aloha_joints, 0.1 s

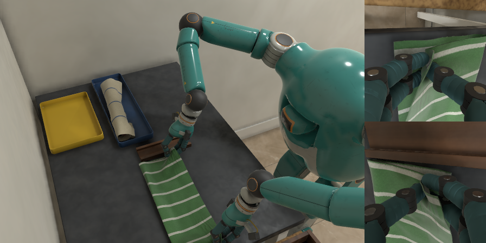R joints 115 69 -103 120 61 -60 -92, 533 -181 32, 44 0 -90, -90 1 -44, 0, tips 0 -7 146, 12 4 147, -12 4 148. L joints 120 69 -109 119 -118 55 88, 537 187 35, 44 -1 -90, 90 0 44, 0, tips 0 6 146, 12 -4 147, -12 -4 148. Torso joints 407. Base. Camera 833 576 932, -31 -67 -67, -91 42 0
[2.095, 1.201, -1.911, 2.084, -2.058, 0.967, 1.543, 0.00, 0.000, 0.006, 0.146, 0.012, -0.004, 0.147, -0.012, -0.004, 0.148, 2.003, 1.196, -1.792, 2.093, 1.066, -1.052, -1.602, 0.00, 0.000, -0.007, 0.146, 0.012, 0.004, 0.147, -0.012, 0.004, 0.148, 0.407, 0.000, 0.000, 0.000]

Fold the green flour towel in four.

[2.096, 1.210, -1.911, 2.091, -2.059, 0.967, 1.541, 0.19, 0.000, 0.023, 0.145, 0.012, -0.022, 0.147, -0.012, -0.022, 0.147, 2.003, 1.202, -1.792, 2.097, 1.066, -1.052, -1.605, 0.31, 0.000, -0.034, 0.146, 0.012, 0.029, 0.147, -0.012, 0.027, 0.147, 0.407, 0.000, 0.000, 0.000]
